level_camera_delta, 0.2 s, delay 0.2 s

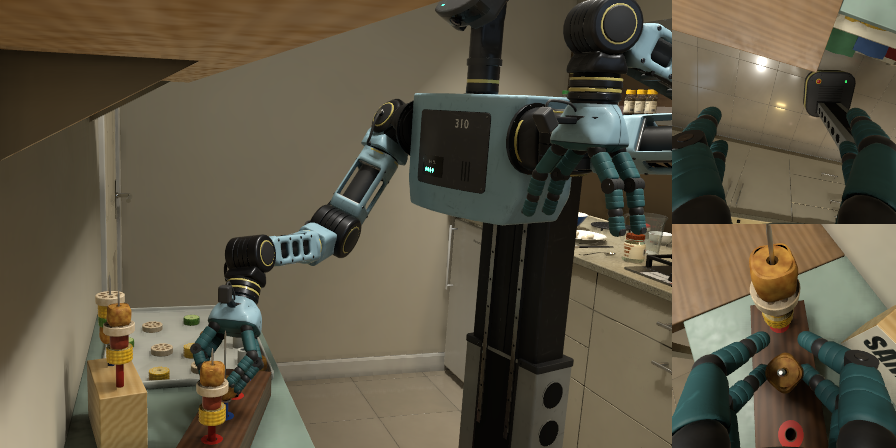R -159 434 977, -11 77 -63, -99 0 17, 25, tips 19 -20 131, 19 20 131, -19 22 132, -19 -22 131. L 304 121 799, 0 100 0, -50 0 86, 112, tips 19 66 131, 19 -66 131, -19 -66 131, -19 66 131. Base. Camera 548, 1 18 98, 100 -4 0

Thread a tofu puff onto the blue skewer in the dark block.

R500503501500500500501t500500500i500501500m500486495r500514496 B500500500
